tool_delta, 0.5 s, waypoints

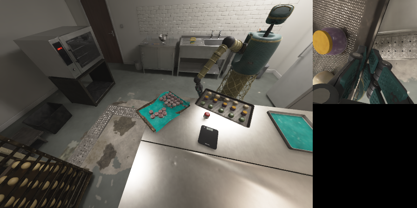R 557 996 1076, 34 91 -23, -72 41 56, 8. Base. Camera 1826, -4 73 68, 100 5 0

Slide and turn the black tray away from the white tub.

R499520490499501497492 B500500500
